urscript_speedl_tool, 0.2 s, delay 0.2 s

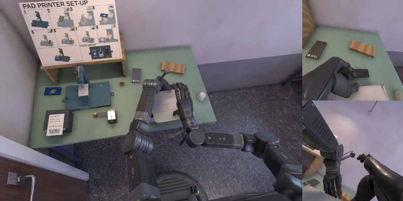R 155 808 428, -28 56 78, -7 -82 57, 96, tips 15 -36 106, 21 130 107, 4 130 108, -12 131 104, -30 123 86. L 149 920 568, 70 72 2, 35 -33 -88, 17, tips 15 -30 124, 21 -62 125, 4 -63 125, -13 -63 122, -27 -65 110. Base. Camera 1004, 5 89 46, 100 -5 0

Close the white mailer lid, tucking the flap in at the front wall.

speedl(in_tool([-0.011, -0.099, 0.045, -0.06, 0.02, 0.01]), a=5) # right
rq_move(0) # right
set_thumb([0.000, 0.000, 0.000]) # right
set_index([0.000, 0.000, 0.000]) # right
set_middle([0.000, 0.000, 0.000]) # right
set_ring([0.000, 0.000, 0.000]) # right
set_little([0.000, 0.000, 0.000]) # right
speedl(in_tool([-0.002, -0.001, 0.001, 0.00, 0.00, 0.00]), a=5) # left
rq_move(213) # left
set_thumb([0.000, 0.000, 0.000]) # left
set_index([0.000, 0.000, 0.000]) # left
set_middle([0.000, 0.000, 0.000]) # left
set_ring([0.000, 0.000, 0.000]) # left
set_little([0.000, 0.000, 0.000]) # left
set_base([0.000, 0.000, 0.00])
